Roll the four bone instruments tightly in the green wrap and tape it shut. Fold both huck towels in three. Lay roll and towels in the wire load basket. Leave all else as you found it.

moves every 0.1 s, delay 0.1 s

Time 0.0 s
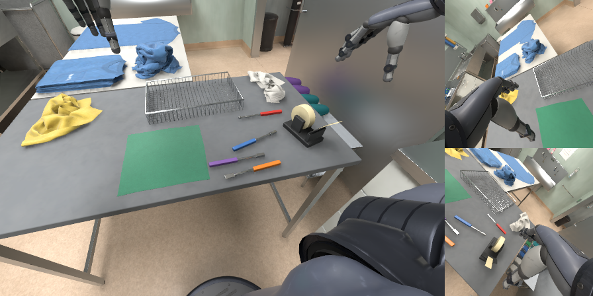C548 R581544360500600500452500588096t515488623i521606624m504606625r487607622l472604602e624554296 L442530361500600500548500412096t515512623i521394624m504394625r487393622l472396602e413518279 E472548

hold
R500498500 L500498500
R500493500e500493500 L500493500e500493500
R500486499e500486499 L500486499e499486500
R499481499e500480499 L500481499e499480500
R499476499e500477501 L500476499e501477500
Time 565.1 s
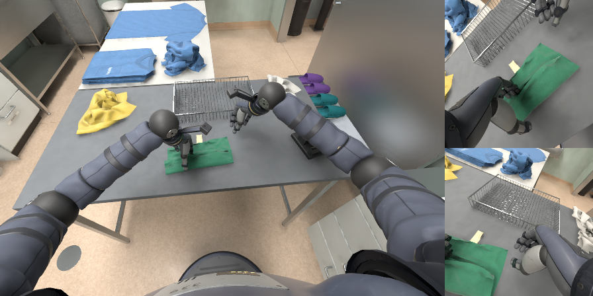C554 R511627371468593480489517598020t515529625i521564625m504564625r488565621l472567610e589595304 L469636342504594466500466406070t515496624i521411626m504410625r488410622l473408608e406601284 E494554

L478484497509493490500
L475486495511493489500
L476487495511494490500
L479489496510494491500
L483491497508495492500
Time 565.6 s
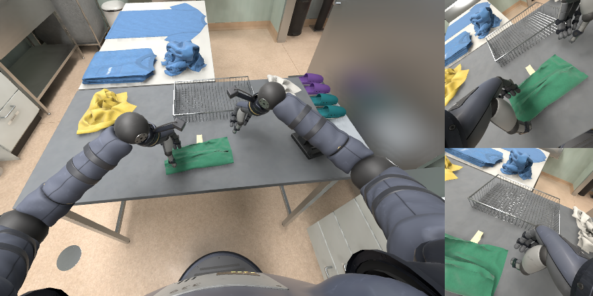C554 R511627371468593480489517598020t515529625i521564625m504564625r488565621l472567610e590595304 L458627341523596485506483402070t515496624i521411625m504410625r488410622l473408608e391601269 E494554

L488494497506496494500
L492496498504497496500
hold
hold
hold
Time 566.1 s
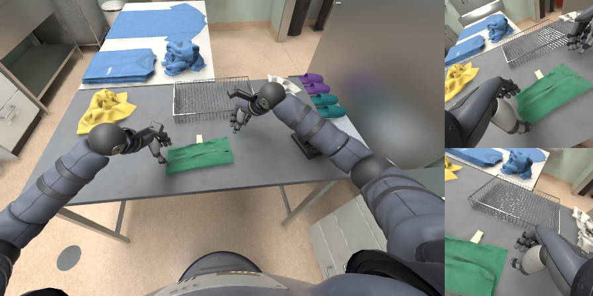C554 R511627371468593480489517598020t515529625i521564625m504564625r488565621l472567610e589595304 L454625341531595495511491401070t515496624i521411625m504410625r488410622l473408608e387600263 E494554

R501500500
R500500500
R495500500 L498499500500500499500
R489501501502500499500 L496498500501500499500
R484502503504500498500 L494499499501500499500
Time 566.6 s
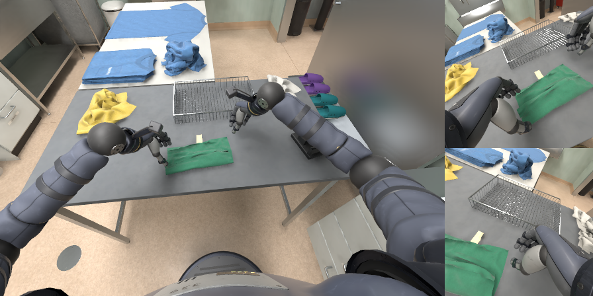C554 R509627371469593481489516598020t515529625i521564625m504564625r488565621l472567610e588596305 L453625341532595495511491401070t515496624i521411625m504410625r488410622l473408608e386600262 E494554

R481502504505500497500 L493499498501500498500
R479501504505500497500 L493499498502500498500
R479502503505500497500 L493499498502500498500
R479502504505500497500e484499507 L493499498501500498500
R479503504505500497500 L492499499501500498500
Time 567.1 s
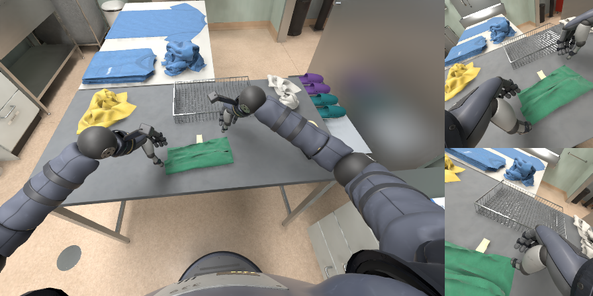C554 R498629374474596490490508599020t515529625i521564625m504564625r488565621l472567610e579596308 L449624340535594497510493401070t515496624i521411625m504410625r488410622l473408608e383598257 E494554

R480502504505500497500 L493500499502500498500
R480504503504499497500 L493500498
R480504502505499497500 L493499498501500499500
R481505502505500497500 L493499499501500498500
R482505501506501496500 L492500498501500498500
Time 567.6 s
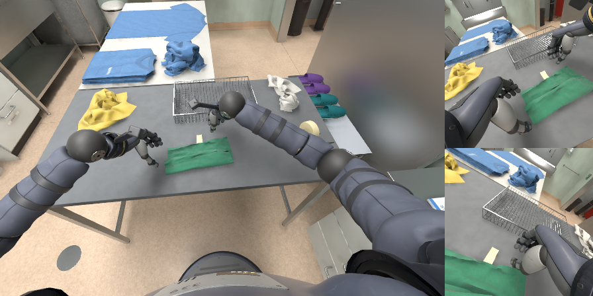C554 R489631375479598497489501599020t515529625i521564625m504564625r488565621l472567610e571597310 L446624339538593500510495401070t515496624i521411625m504410625r488410622l473408608e381597254 E494554

R483506501506501495500 L492499498502500498500
R483507500506500495500 L493499498502500498500
R484507500506500496500 L493500498501500498500
R485508500506500496500 L493500499501500498500
R486509500505500496500 L493500499
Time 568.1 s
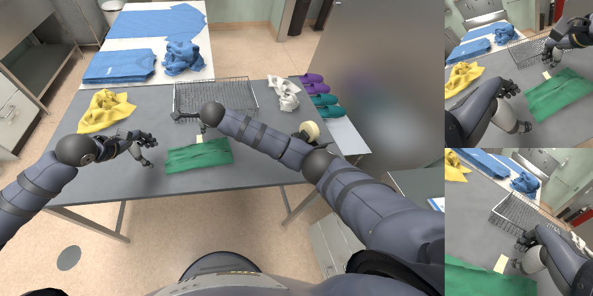C554 R480634376487599508490491599020t515529625i521564625m504564625r488565621l472567610e562598311 L442624338541591502510498401070t515496624i521411625m504410625r488410622l473408608e377594249 E494554

R489511499504500497500 L494499499501500499500
R494513500 L494499499502499498500
R497512500 L496500499
R499509499e498500500 L497500499
R500505499
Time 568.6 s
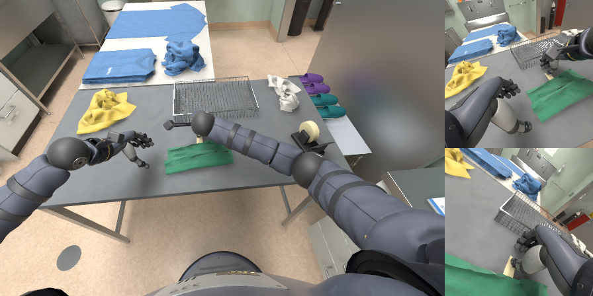C554 R476641376491599513489486598020t515529625i521564625m504564625r488565621l472567610e556600310 L439623338543590504511500401070t515496624i521411625m504410625r488410622l473408608e375592245 E494554

hold
hold
hold
R500500500500501499500
R500501500
hold
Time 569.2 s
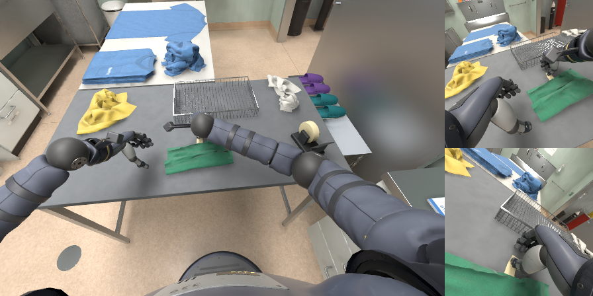C554 R476641376492599513490487599020t515529625i521564625m504564625r488565621l472567610e555600310 L439624338543590504511500401070t515496624i521411625m504410625r488410622l473408608e375592245 E494554

R500501500
R500501500
R500501500
R500501500
hold
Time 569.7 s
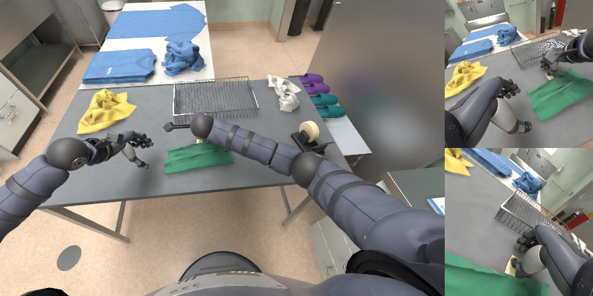C554 R476642377492599513490487599020t515529625i521564625m504564625r488565621l472567610e555600310 L439624338543590504511500401070t515496624i521411625m504410625r488410622l473408608e375592245 E494554

R500501499
R500501499
R500501500
hold
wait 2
R500499501498500499500t501499500
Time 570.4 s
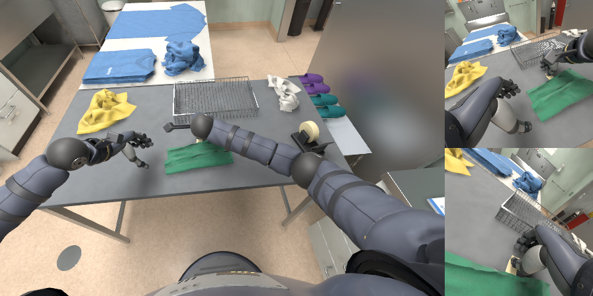C554 R476642376492599513490487599020t515530624i521564625m504564625r488565621l472567610e555600310 L439624338543590504511500401070t515496624i521411625m504410625r488410622l473408608e375592245 E494554

R500497501494500499500
R500494501491500499500
R500493502489499499500
R500495501488499499500t499500500
R500497501488500499500
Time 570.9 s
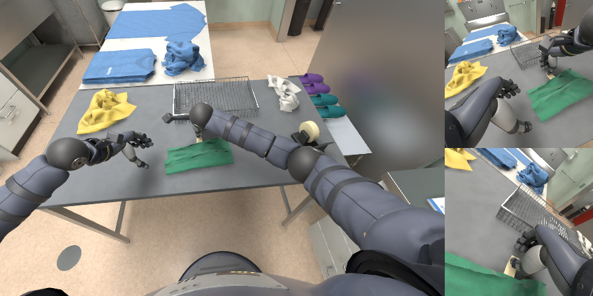C554 R476640376494600496489504599020t516529624i521564625m504564625r488565621l472567610e552596313 L439624338543590504511500401070t515496624i521411625m504410625r488410622l473408608e375592245 E494554

R500498500488500499500
R500498501488500499500
R500499501488500499500
R500499501488500498500
R500499500488500498500
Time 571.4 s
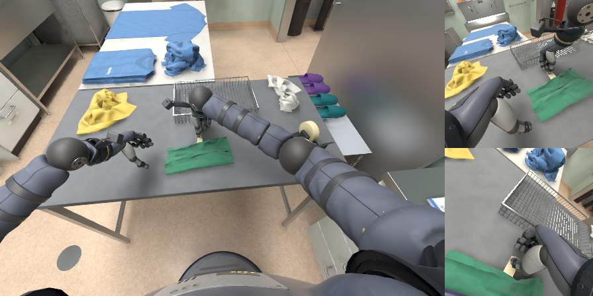C554 R476639376496597475490524596020t515529624i521564625m504564625r488565621l472567610e546592315 L439624338543590504511500401070t515496624i521411625m504410625r488410622l473408608e375592245 E494554

R500499500488500499500e487483508
R500499500489500499500e489481508
R500499500491500499500e489481508
R500500500493500499500
R501499501495500499500
